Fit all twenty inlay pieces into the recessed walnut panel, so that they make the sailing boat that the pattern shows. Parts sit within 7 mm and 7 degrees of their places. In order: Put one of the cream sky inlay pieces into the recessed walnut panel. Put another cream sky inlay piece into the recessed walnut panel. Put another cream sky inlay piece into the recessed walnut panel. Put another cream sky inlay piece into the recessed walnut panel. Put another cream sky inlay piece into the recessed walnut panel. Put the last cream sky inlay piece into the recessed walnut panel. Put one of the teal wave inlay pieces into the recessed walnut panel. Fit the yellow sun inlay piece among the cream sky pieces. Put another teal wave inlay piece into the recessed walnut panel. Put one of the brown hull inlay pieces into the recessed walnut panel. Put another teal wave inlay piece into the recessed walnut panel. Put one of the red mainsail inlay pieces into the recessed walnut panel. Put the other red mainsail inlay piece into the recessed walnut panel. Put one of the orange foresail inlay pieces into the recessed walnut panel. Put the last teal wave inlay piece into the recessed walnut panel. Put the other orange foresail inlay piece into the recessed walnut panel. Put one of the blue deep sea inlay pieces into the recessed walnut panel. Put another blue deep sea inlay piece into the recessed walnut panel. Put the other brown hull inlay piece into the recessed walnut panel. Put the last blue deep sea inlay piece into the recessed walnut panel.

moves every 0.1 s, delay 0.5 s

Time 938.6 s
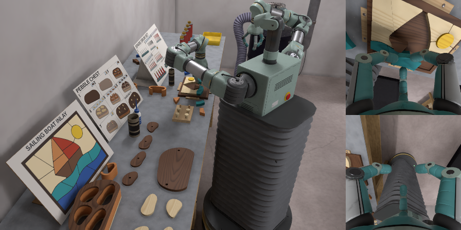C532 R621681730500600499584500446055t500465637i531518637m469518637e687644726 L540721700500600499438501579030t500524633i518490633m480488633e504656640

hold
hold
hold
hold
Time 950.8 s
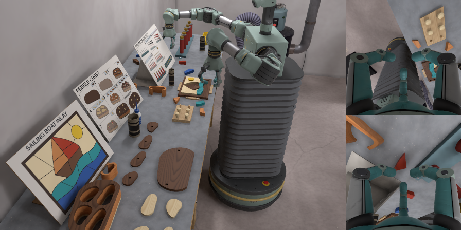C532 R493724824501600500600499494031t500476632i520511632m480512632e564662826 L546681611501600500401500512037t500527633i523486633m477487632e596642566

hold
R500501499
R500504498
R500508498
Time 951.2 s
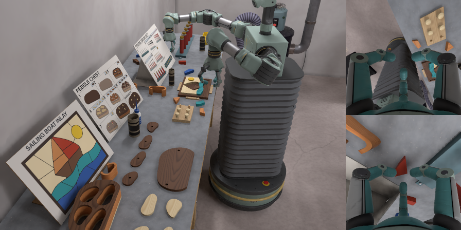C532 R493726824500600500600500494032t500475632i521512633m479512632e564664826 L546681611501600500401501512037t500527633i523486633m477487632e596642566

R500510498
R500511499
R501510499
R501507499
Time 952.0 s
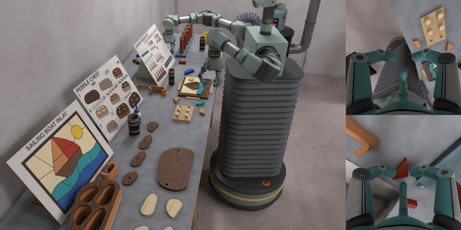C532 R492731824500600500600500494032t500475632i521512633m479512632e563666826 L546681611501600500401501512037t500527633i523486633m477487632e596642566

R502499500t500504500i496498500m504498500
Rt500505500i495498500
Ri495498500m504498500
Rt500504500i495497500m504498500
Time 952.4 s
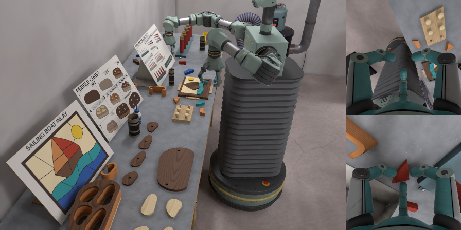C532 R492733824500600500600500494032t500475632i521512633m479512632e563667826 L546681611501600500401501512037t500527633i523486633m477487632e596642566

Rt500499500i499499499m501499499
Rt500500499i497498498m503498498
R501498500i497498497
R501491500
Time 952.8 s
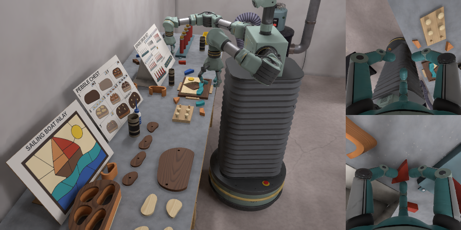C532 R492733824500600500600500494024t500480633i517510633m482510633e563667826 L546681611501600500401501512037t500527633i523486633m477487632e596642566

R501480500i498498498
R501461499t500502499
R502445499i499499499
R505431496
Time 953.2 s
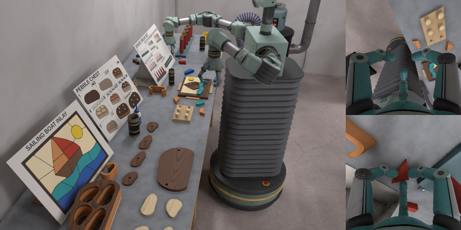C532 R493733824500600500600500494023t500479632i516510633m483510633e563667826 L546681611501600500401501512037t500527633i523486633m477487632e596642566

R511428492500502500500
R525436480500505500500
R539453469500509500500
R551476458500512500500
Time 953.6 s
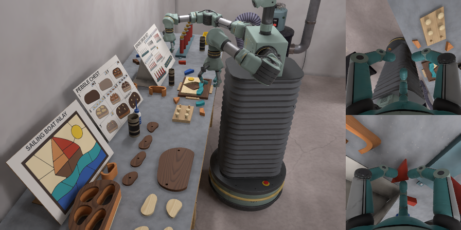C532 R492722824500600500600500494023t500478632i516509632m483510632e563661826 L546681611501600500401501512037t500527633i523486633m477487632e596642566

R555495450500514500500
R554508444499516499500
R550514440499516499500
R545516436499517499500
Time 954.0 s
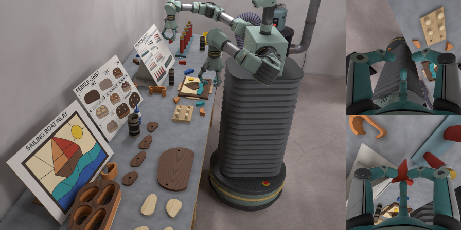C532 R500699818499600500599501489023t500479632i516509632m483510632e569650829 L546681611501600500401501512037t500527633i523486633m477487632e596642566

R540516433499517499500i499498500m501498499
R534517430499517499500
R529517427499517499500
R522518425499517500500
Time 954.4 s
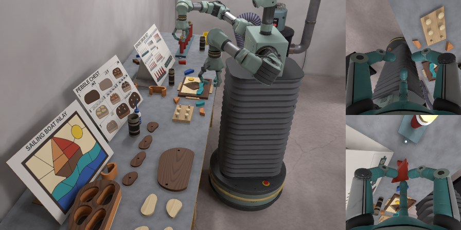C532 R518700799499600501596501471023t500479632i516509632m483510632e578653835 L546681611501600500401501512037t500527633i523486633m477487632e596642566

R515517424499517500500
R508517423498517500500e447512449
R502516423498517500500
R495515423499517500500
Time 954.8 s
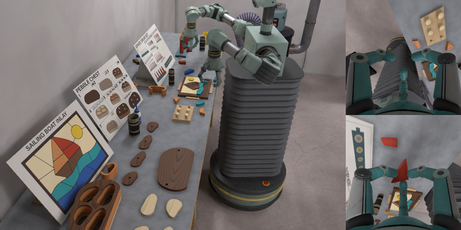C532 R532706771499600501586501449023t500478632i516509633m483510633e570657831 L546681611501600500401501512037t500527633i523486633m477487632e596642566

R490515424499516500500
R485514427499515500500
R482514432499514500500
R483515444499512500500
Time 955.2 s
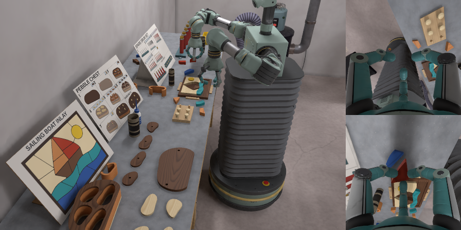C532 R534712747499600501575501434023t500478632i516509633m483509633e552661814 L546681611501600500401501512037t500527633i523486633m477487632e596642566

R485515456499509501500
R489512472499506501500
R493508483
R497505493
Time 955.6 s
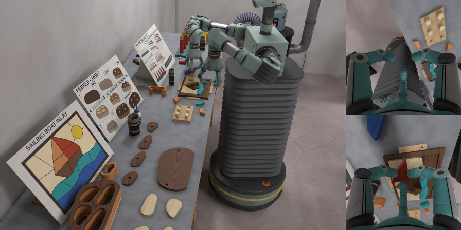C532 R529717720500600501561501421023t500478632i516509633m483509633e537666789 L546681611501600500401501512037t500527633i523486633m477487632e596642566

hold
R501499500500501501500
hold
hold
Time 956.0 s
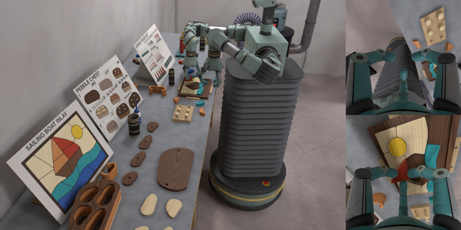C532 R524722707500600501554500416023t500478632i516509633m483509633e534669776 L546681611501600500401501512037t500527633i523486633m477487632e596642566

R501501500501501500500
R501504499502501500500
R502507499
R502508499501501500500
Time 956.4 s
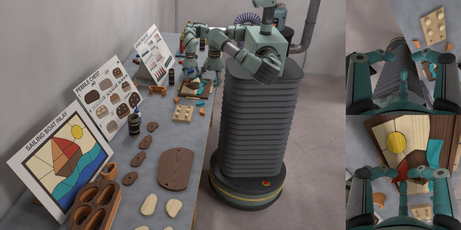C532 R524723706499600501553501415023t500478632i516509633m483509633e534670775 L546681611501600500401501512037t500527633i523486633m477487632e596642566

R502508500
R501509501
R501509501
R501508501
